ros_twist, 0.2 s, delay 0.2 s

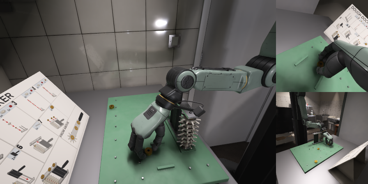R 609 174 38, 0 0 -100, 91 42 0, 29, tips 20 34 148, 31 82 150, 8 81 149, -13 48 79. Base. Camera 631 481 422, 2 -89 -46, -100 0 -4

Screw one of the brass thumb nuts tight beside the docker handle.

twist: {linear: {x: 0.000, y: 0.000, z: 0.000}, angular: {x: 0.00, y: 0.00, z: 0.00}}
gripper: {position: 0.024}
thumb: {thumb_x: -0.001, thumb_y: 0.025, thumb_z: -0.001}
index: {index_x: 0.000, index_y: -0.017, index_z: 0.002}
middle: {middle_x: 0.000, middle_y: -0.019, middle_z: -0.001}
ring: {ring_x: 0.000, ring_y: 0.000, ring_z: 0.000}
cmd_vel: {linear: {x: 0.000, y: 0.000}, angular: {z: 0.00}}
